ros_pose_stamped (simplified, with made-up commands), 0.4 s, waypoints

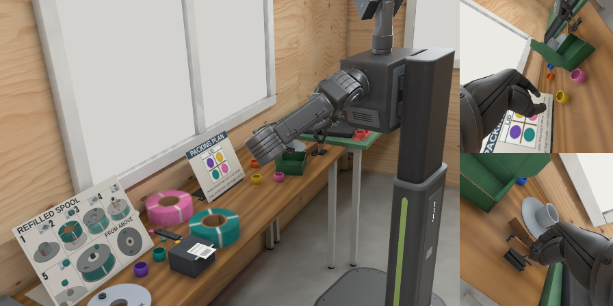R 476 -295 59, 4 -17 -98, 97 25 0, 0, tips 12 33 104, 19 43 106, 6 44 104, -8 33 49, -18 34 44. L 428 174 158, 42 0 -91, -60 75 -28, 7, tips 13 -25 104, 13 -53 105, 5 -37 63, -8 -34 56, -18 -33 50. Base. Camera -648 1423 871, 66 -65 -38, -72 -69 -7
right_pose: {position: {x: 0.4756, y: -0.2954, z: 0.0592}, orientation: {x: 0.612, y: 0.786, z: -0.056, w: 0.070}}
right_gripper: {position: 0.0000}
right_thumb: {thumb_x: 0.0124, thumb_y: 0.0335, thumb_z: 0.1044}
right_index: {index_x: 0.0188, index_y: 0.0432, index_z: 0.1058}
right_middle: {middle_x: 0.0060, middle_y: 0.0437, middle_z: 0.1045}
right_ring: {ring_x: -0.0082, ring_y: 0.0334, ring_z: 0.0494}
right_little: {little_x: -0.0180, little_y: 0.0337, little_z: 0.0442}
left_pose: {position: {x: 0.4279, y: 0.1737, z: 0.1584}, orientation: {x: -0.345, y: 0.914, z: -0.077, w: 0.198}}
left_gripper: {position: 0.0071}
left_thumb: {thumb_x: 0.0128, thumb_y: -0.0251, thumb_z: 0.1044}
left_index: {index_x: 0.0132, index_y: -0.0529, index_z: 0.1049}
left_middle: {middle_x: 0.0053, middle_y: -0.0368, middle_z: 0.0626}
left_ring: {ring_x: -0.0085, ring_y: -0.0338, ring_z: 0.0558}
left_little: {little_x: -0.0181, little_y: -0.0330, little_z: 0.0505}
base: {forward: 0.0000, left: 0.0000, turn_left: 0.000}

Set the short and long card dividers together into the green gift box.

right_pose: {position: {x: 0.4838, y: -0.2900, z: 0.0766}, orientation: {x: 0.474, y: 0.876, z: -0.044, w: 0.077}}
right_thumb: {thumb_x: 0.0155, thumb_y: 0.0547, thumb_z: 0.0947}
right_index: {index_x: 0.0170, index_y: 0.0317, index_z: 0.1005}
right_middle: {middle_x: 0.0044, middle_y: 0.0344, middle_z: 0.0992}
right_ring: {ring_x: -0.0082, ring_y: 0.0344, ring_z: 0.0474}
right_little: {little_x: -0.0177, little_y: 0.0339, little_z: 0.0438}
left_pose: {position: {x: 0.4280, y: 0.1735, z: 0.1583}, orientation: {x: -0.345, y: 0.914, z: -0.077, w: 0.197}}
left_thumb: {thumb_x: 0.0129, thumb_y: -0.0250, thumb_z: 0.1044}
left_index: {index_x: 0.0131, index_y: -0.0533, index_z: 0.1050}
left_middle: {middle_x: 0.0057, middle_y: -0.0367, middle_z: 0.0622}
left_ring: {ring_x: -0.0085, ring_y: -0.0338, ring_z: 0.0560}
left_little: {little_x: -0.0178, little_y: -0.0330, little_z: 0.0508}
base: {forward: -0.0002, left: 0.0000, turn_left: 0.000}
